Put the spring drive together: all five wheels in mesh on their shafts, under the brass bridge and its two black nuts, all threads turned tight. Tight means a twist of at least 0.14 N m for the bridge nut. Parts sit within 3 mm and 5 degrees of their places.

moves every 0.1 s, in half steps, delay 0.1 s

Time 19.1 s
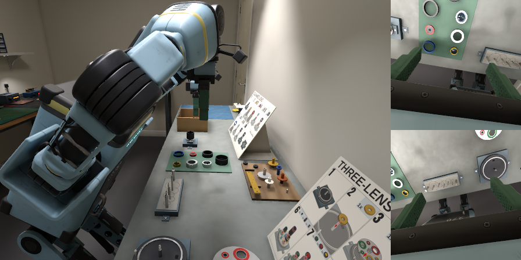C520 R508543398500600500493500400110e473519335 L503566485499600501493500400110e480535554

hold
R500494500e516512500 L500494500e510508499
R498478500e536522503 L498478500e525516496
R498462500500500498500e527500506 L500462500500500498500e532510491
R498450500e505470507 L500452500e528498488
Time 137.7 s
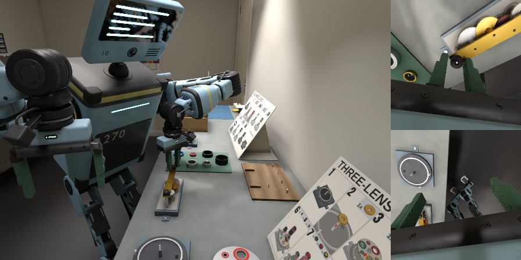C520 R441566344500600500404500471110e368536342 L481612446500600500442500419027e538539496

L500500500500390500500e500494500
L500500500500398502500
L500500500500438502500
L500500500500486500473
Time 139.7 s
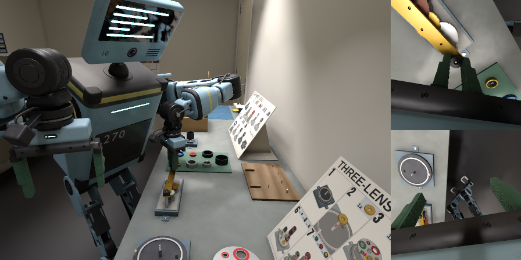C520 R441566344500600500404500471110e368536342 L480612446500600500464500593019e538542496

L502500502500610498500
L502500502500610498500
L502500502500610498500e498500498
L502500502500610500500
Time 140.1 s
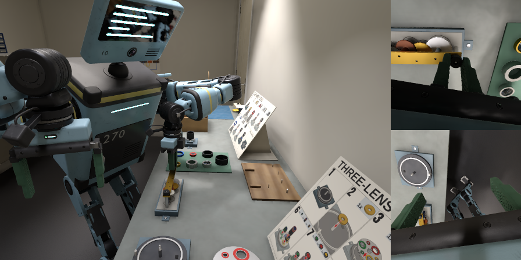C520 R441566344500600500404500471110e368536342 L480612446500600500545500589019e539543496

L502500502500610500500
L502500502500610498500e502504500
L502500502500610498500
L502500502500610498500e500498500
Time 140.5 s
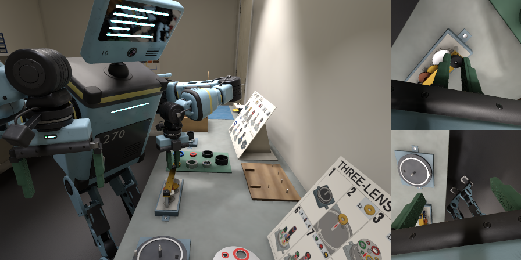C520 R441567344500600500404500471110e368537341 L480612446500600500597500526019e539544496

L502500502500610500500
L502500502500602500500
L502500502500564500500
hold
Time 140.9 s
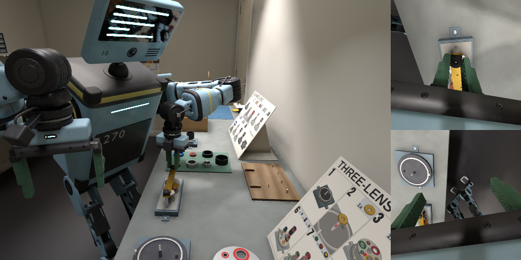C520 R441566344500600500404500471110e368536341 L480612446499600500590501457019e539545496

hold
hold
L502500502500454500510e498492500
L502500502500406500508
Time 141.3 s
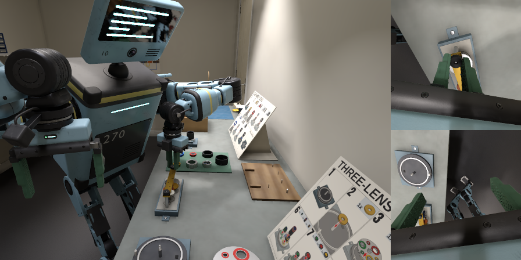C520 R441566344500600500404500471110e368536341 L480612446499600500588501452020e539544496

L502500500500390500500
L500500500500390500500e500494500
L500500500500390500500
L500500500502390500500
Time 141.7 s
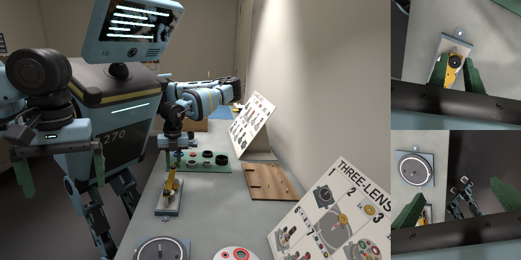C520 R441566344500600500404500471110e368537341 L481612447500600500595500532027e539544497

L500500500502390500500e497494495
L500500500500390500500
L500500500500390500500
L500500500500390502500e500492502
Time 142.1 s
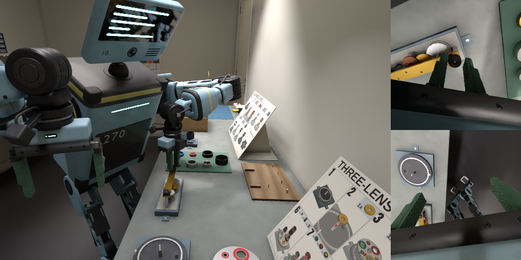C520 R441566344500600500404500471110e368536342 L481612446500600500549500587027e539543496

L500500498500390500500
L500500500500390500500
L500500500500390500500
L500500500500390500500e500494500
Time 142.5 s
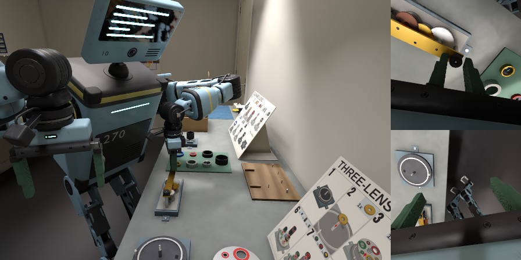C520 R441566344500600500404500471110e368536341 L481612446500600500458500591027e539542496

L500500500500392502500
L500500500500392502500e500492502
L500500500500390500500
L500498500500390500500
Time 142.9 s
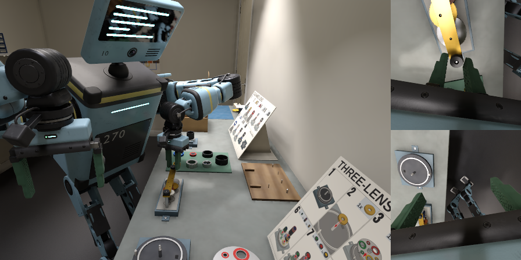C520 R441567344500600500404500471110e368537341 L481612446500600500405500531027e538541496

L498498500500390502500e498496500
L500502500500390502500
L500502500500390500500e500492500
L500500500502390500500
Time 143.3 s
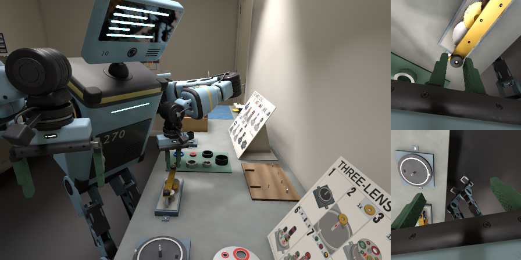C520 R441566344500600500404500471110e368536341 L481612446500600500414500450027e538540496

L500498500500390502500
L500500500500390502500e496492499
L500500500500390500500
L500500500500398500500
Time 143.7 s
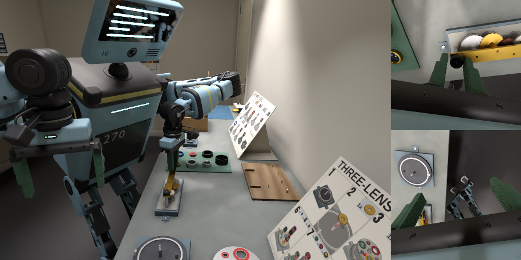C520 R441566344500600500404500471110e368536342 L481612447499600500469500405027e538539496

L500502500500436500500
L500500500500486500473
L500500500500544500500e500498500
L500500502500588500500
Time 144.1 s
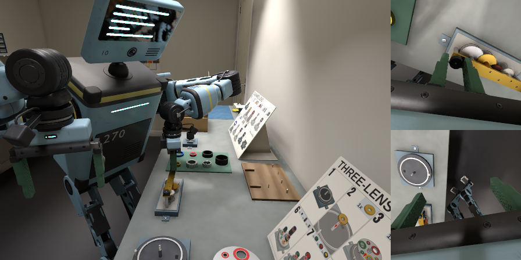C520 R441566344500600500404500471110e368536341 L481612446500600500511500401020e538538496

L500500502500606500500
L500500502500610500500e500506500
L500500502500612500500
L500500502500612498500
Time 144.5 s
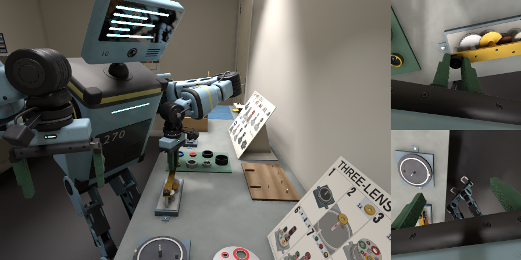C520 R441566344500600500404500471110e368536341 L481612446500600500437500422019e538540496

L499500504500610498500e498502498
L499500504500610500500
L502500502500612500500
L502500502500612498500e498502498
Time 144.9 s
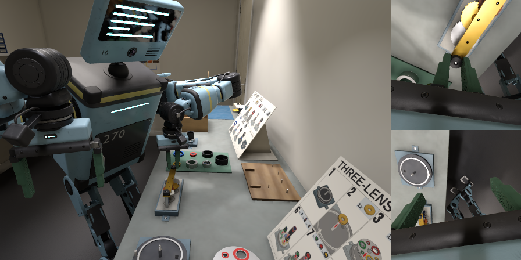C520 R441566344500600500404500471110e368536342 L480612446500600500401499484019e538540496

L502500502500610498500
L502500502500610498500
L502500502500610498500
L502500502500610498500e498500498
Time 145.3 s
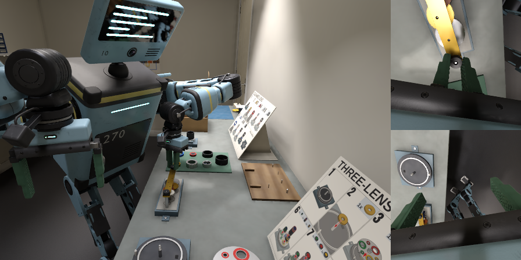C520 R441566344500600500404500471110e368536342 L480612446499600500429499571019e539542496

L502500502500610498500
L504500503500612498500
L504500503500610498500
L504500503500610498500e500500500
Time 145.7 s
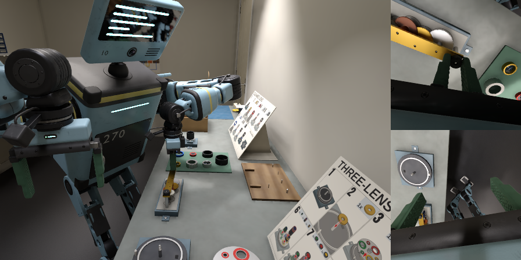C520 R441566344500600500404500471110e368536342 L480612446499600500505500600019e539543496

L502500502500612498500
L500500502500612500500
L499500504500612500500e503502505
L502500502500610500500
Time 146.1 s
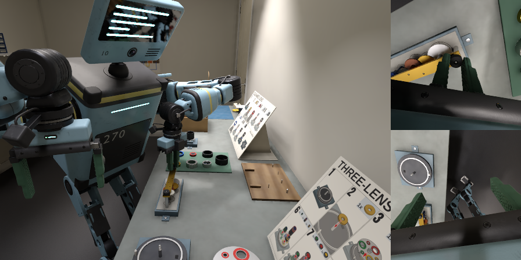C520 R441566344500600500404500471110e368537341 L480612446499600500577500563019e539544496

L502500502500610498500
L502500502500604498500e500500500
L502500502500566500500
hold
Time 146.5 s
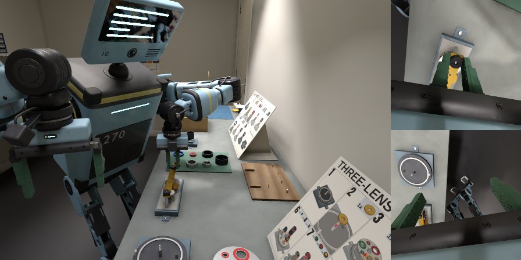C520 R441566344500600500404500471110e368536342 L480612446500600500600500491019e539544496

hold
hold
L502500500500532500500
L502500500500560498500
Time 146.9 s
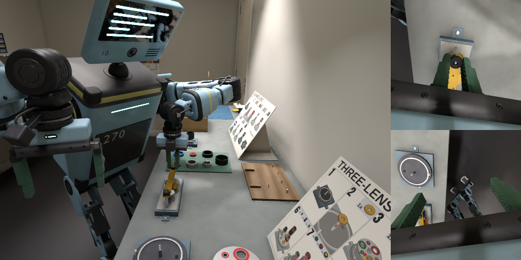C520 R441566344500600500404500471110e368536341 L480612447499600500599501488019e539544496

L502500500500546498500
hold
hold
hold
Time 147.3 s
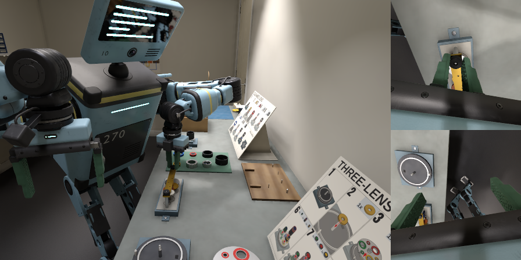C520 R441566344500600500404500471110e368536341 L480612447500600500592500460020e539545496

L500500498500502500511
hold
hold
hold
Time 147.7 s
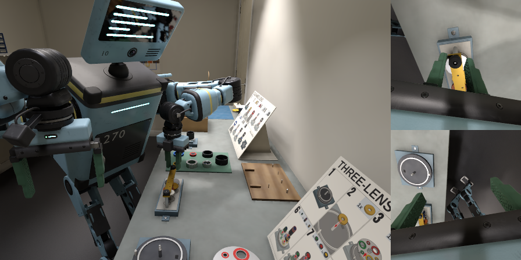C520 R441566344500600500404500471110e368536341 L481612446500600500591500459031e539545496

L500488502500500500529
L500466502e499476506
L498440498e497458508
L497416493e493446507
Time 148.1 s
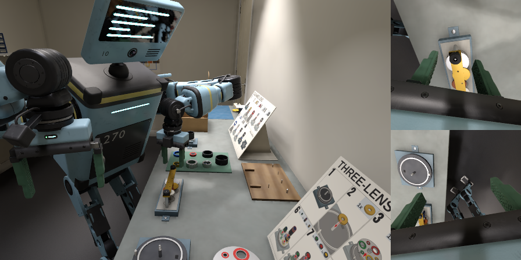C520 R441566344500600500404500471110e368536341 L480605446500600500591500459060e538540497

L496404487e488444500
Re500498500 L491406480e483448493
L489418476e482454487
L491438480
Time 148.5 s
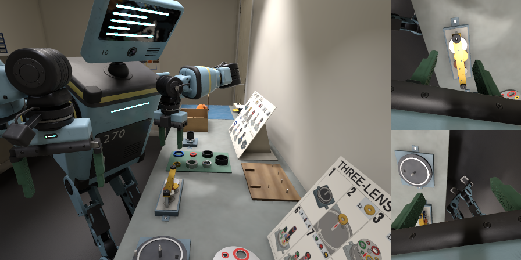C520 R441567344500600500404500471110e368536342 L479585443500600500591500459060e535528496

L494460487
L499484494
hold
hold
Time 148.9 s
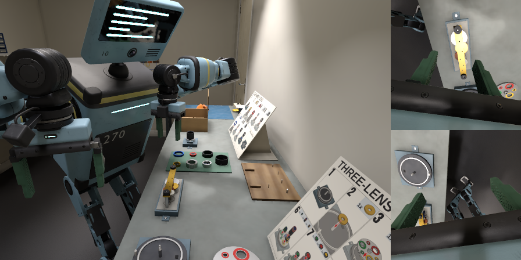C520 R441566344500600500404500471110e368536342 L478579441500600501591500459060e534526495

L500500500
hold
hold
hold
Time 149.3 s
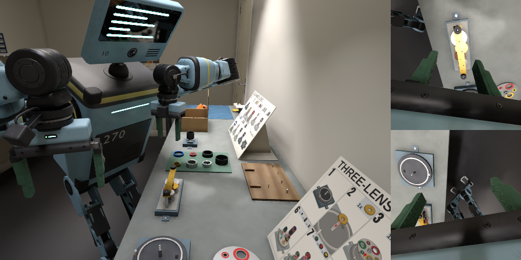C520 R441566344500600500404500471110e368536342 L478579441500600501591500459060e534526495

hold
hold
hold
hold
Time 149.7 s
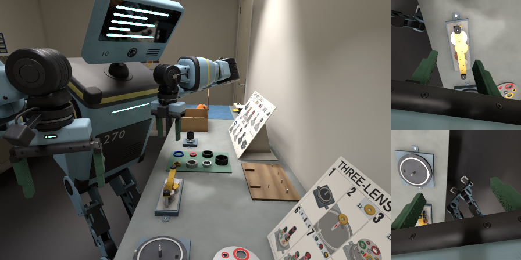C520 R441566344500600500404500471110e368536342 L478579441500600501591500459060e534526495

done
